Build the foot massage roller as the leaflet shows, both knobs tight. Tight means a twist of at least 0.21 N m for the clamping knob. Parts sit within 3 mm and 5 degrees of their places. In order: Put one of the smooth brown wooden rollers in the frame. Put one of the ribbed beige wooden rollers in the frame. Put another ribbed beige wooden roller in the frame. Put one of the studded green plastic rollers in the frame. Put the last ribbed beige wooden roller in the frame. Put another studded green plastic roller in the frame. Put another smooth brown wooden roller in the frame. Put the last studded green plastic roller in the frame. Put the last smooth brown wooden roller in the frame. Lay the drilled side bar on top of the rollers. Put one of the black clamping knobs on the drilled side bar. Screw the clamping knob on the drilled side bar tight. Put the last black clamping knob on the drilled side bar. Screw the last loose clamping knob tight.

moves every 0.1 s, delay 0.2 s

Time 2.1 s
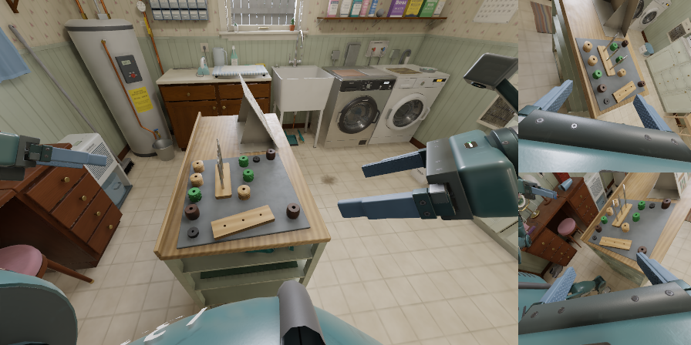C541 R538548296434564539562516577110e625567262 L417560326551564558586464464110e383581244 E509541

hold
R500497500 L500497500
R500491500e500491500 L500491500e500491500
R500483500e500482500 L500482500e500482500
R500476500e500477501 L500476500e499477501
R500475500e499476503 L500475500e498476502
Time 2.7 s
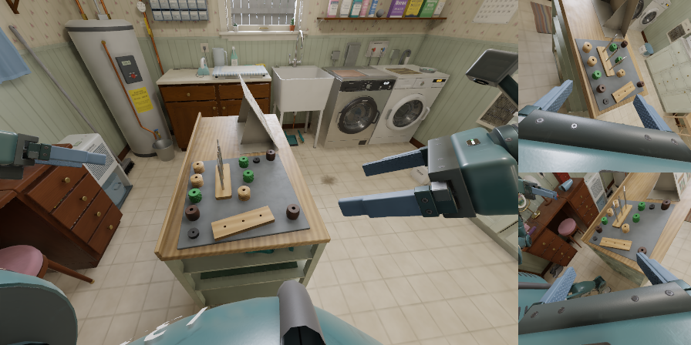C541 R538547296434565539561516577110e625568263 L417560326551564558586464464110e382581244 E509541

R500478500e500478502 L500478500e499478501
R500481500e500481500 L500481500e500481500
R500482500e500482499 L500482500e501482499
R500487500e501485495 L500487500e503485497
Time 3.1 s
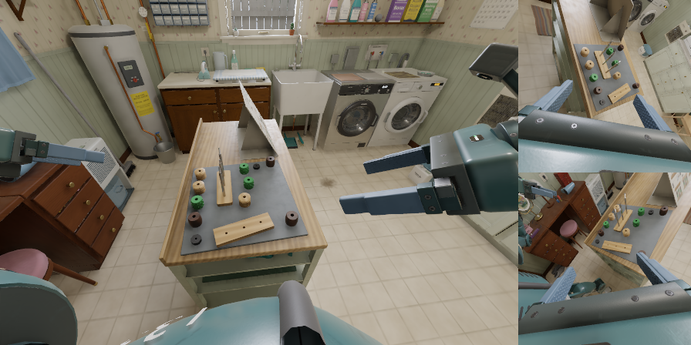C541 R538546296434565539561516577110e624566264 L417558326551564558586464464110e382579245 E509541

R500494500
hold
hold
hold
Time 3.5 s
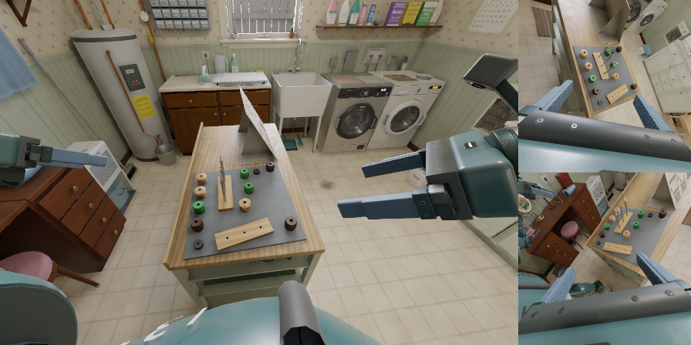C541 R538548296434565539562516577110e625567262 L417560326551564558586464464110e383581244 E509541

hold
B500500501
B501499507
B502498517
B503497529
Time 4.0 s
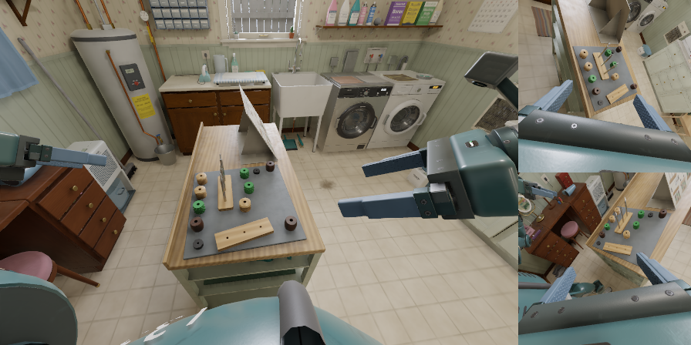C541 R538548296434565539562516577110e625567263 L417560326551564558586464464110e383580244 E509541

B505496539
B506494549
B507493557
B508493565
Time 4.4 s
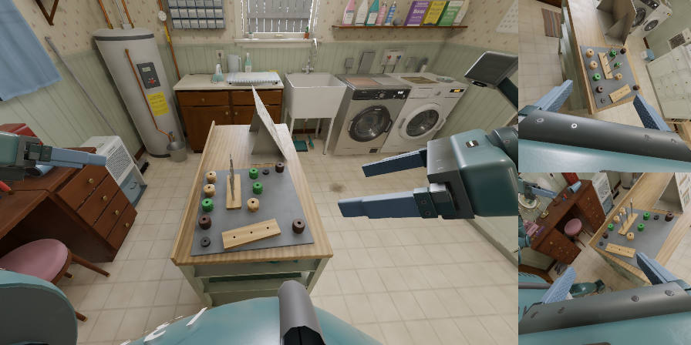C541 R538548296434565539562516577110e624567265 L417560326551564558586464464110e383580242 E509541

B508492570
B509492575
B510491578
B510491580
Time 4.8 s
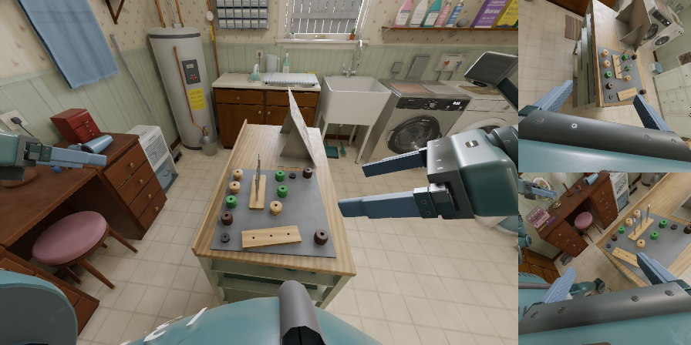C541 R538548296434565539561516577110e625567262 L417560326551564558586464464110e383580244 E509541

B509491580
B509492578
B509492575
B509492570
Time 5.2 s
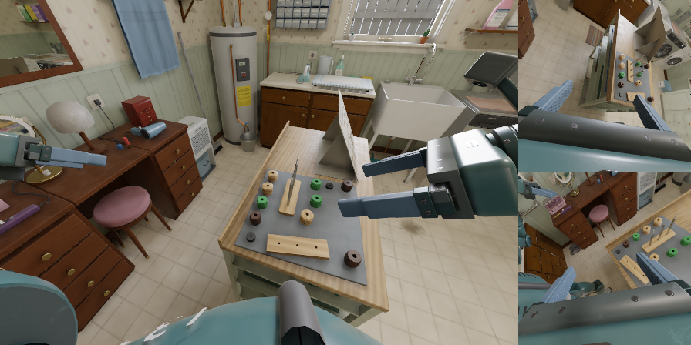C541 R538548296434565539561516577110e624567266 L417560326551564558586464464110e382581241 E509541

B508493564
B507494557
B506495549
B505495539
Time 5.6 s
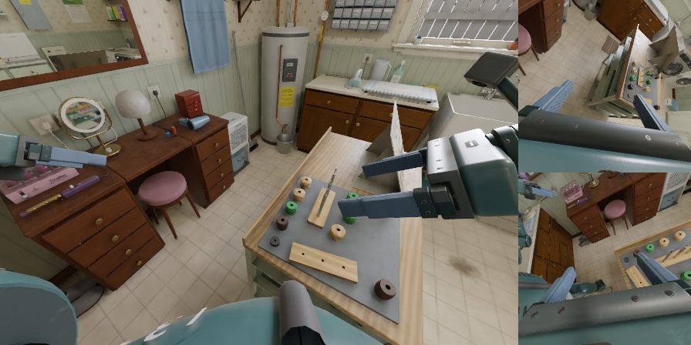C541 R538548296434565539561516577110e625567262 L417560326551564558586464464110e382581244 E509541

B503496529
B502498518
hold
hold
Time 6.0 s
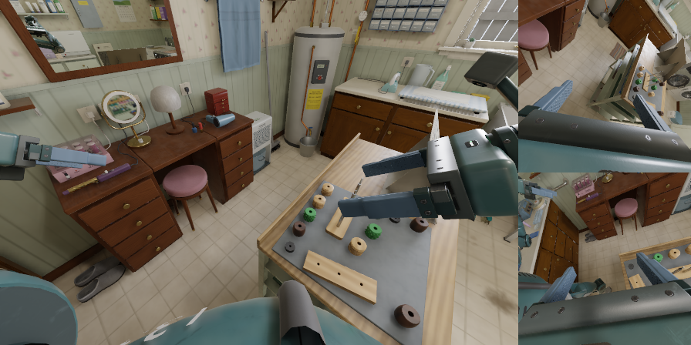C541 R538548296434565539561516577110e625567262 L417560326551564558586464464110e383581244 E509541

hold
hold
hold
hold
